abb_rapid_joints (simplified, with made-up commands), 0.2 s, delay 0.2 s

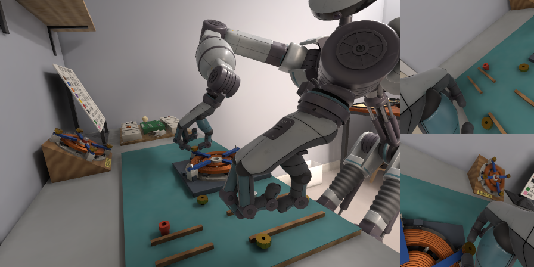R joints 150 29 -126 116 68 -76 118, 716 -93 66, -2 -1 -100, 87 -49 -1, 13, tips 24 35 133, 26 80 135, 9 55 79. L joints 146 70 -119 112 72 -51 40, 737 358 88, 0 0 -100, -99 16 0, 19, tips 24 -31 133, 25 -86 135, 9 -54 93. Torso joints 362. Base. Camera 923 626 313, -30 -92 -25, -94 33 -9
T_ROB_R: MoveAbsJ [149.8,29.3,-126.2,116.2,68.0,-76.2,118.3], v10, fine, tool0;
T_ROB_R: g_MoveTo 12.6;
T_ROB_R: Set_thumb [24.5,34.8,132.6];
T_ROB_R: Set_index [26.1,80.2,135.2];
T_ROB_R: Set_middle [8.8,55.4,78.8];
T_ROB_L: MoveAbsJ [145.7,70.0,-118.6,112.2,72.0,-50.6,40.4], v10, fine, tool0;
T_ROB_L: g_MoveTo 19.1;
T_ROB_L: Set_thumb [24.2,-30.6,132.9];
T_ROB_L: Set_index [25.3,-85.7,135.1];
T_ROB_L: Set_middle [8.7,-54.4,92.9];
Set_torso [361.8];
Set_base [0.0,0.0,0.0];

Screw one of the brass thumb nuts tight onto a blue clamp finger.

T_ROB_R: MoveAbsJ [151.9,40.2,-130.0,118.0,62.2,-44.5,73.8], v300, fine, tool0;
T_ROB_R: g_MoveTo 12.2;
T_ROB_R: Set_thumb [24.5,34.7,132.5];
T_ROB_R: Set_index [26.1,80.4,135.1];
T_ROB_R: Set_middle [8.8,54.4,81.8];
T_ROB_L: MoveAbsJ [145.7,70.0,-118.7,112.1,72.0,-50.6,40.4], v10, fine, tool0;
T_ROB_L: g_MoveTo 19.4;
T_ROB_L: Set_thumb [24.3,-30.5,133.8];
T_ROB_L: Set_index [25.7,-86.1,135.0];
T_ROB_L: Set_middle [8.7,-54.4,93.0];
Set_base [-0.1,0.1,0.0];
